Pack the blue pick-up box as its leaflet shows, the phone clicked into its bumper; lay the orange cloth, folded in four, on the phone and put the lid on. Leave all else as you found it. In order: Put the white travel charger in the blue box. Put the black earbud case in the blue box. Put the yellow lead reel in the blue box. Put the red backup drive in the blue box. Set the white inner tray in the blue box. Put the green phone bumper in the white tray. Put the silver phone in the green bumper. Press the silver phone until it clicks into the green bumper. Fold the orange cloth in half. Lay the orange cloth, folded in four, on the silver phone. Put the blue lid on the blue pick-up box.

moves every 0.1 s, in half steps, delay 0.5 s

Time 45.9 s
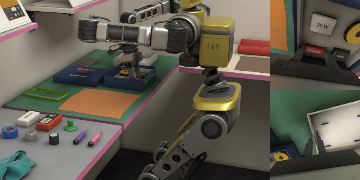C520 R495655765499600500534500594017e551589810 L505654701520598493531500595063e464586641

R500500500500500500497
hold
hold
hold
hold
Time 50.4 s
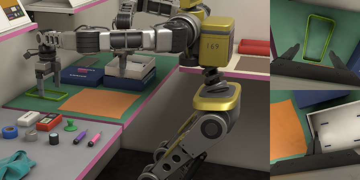C520 R491643693497600506532496595002e503579761 L418655669500600500540500592101e466590615

L500500500500500500497
hold
L500500500500500500497
hold
L500500500500500500497
hold
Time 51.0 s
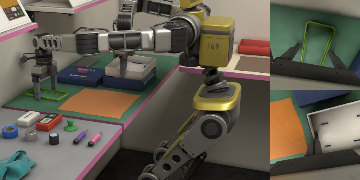C520 R491643693497600506532496595002e503579761 L415659671500600500540500592101e464592620

L500500500500500500497
hold
L500500500500500500497
hold
L500500500500500500497
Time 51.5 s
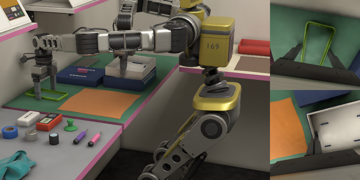C520 R491643693497600506532496595002e503579761 L414659671500600500540500592092e464592620

hold
L500500500500500500497
hold
L500500500500500500497
hold
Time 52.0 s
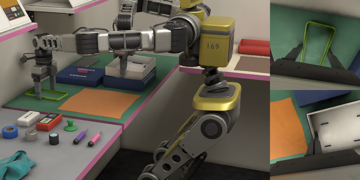C520 R491643693497600506532496595002e503579761 L414659671500600500540500592086e464592620

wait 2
R500502500496500498500
R499506502491500495500
R499508502491500495500
R499510502495500497500
R499514502
R499514502
